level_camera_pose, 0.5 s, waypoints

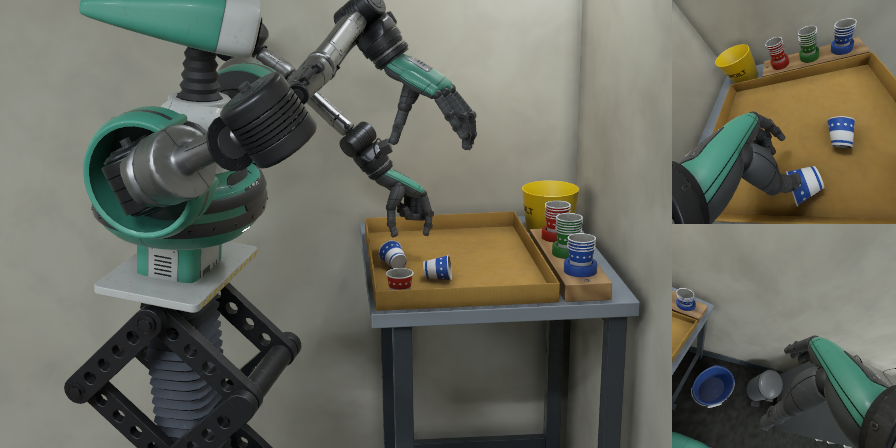R 133 361 1485, 0 100 0, 96 0 -28, 96, tips 15 -12 123, 21 106 124, 4 106 125, -13 107 122, -28 104 102. L 129 673 1957, 0 94 -33, -93 -12 -34, 38, tips 15 -11 124, 15 -83 125, 6 -43 74, -10 -40 66, -21 -39 59. Base. Camera 748, -1 32 95, 100 4 0
R533590621500600500596500472096t500500500i500500500m500500500r500500500l500500500 L532668739500594467407488466038t500500500i500500500m500500500r500500500l500500500 B500500500

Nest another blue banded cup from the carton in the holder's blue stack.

L524671740501592461407487466038m500500499
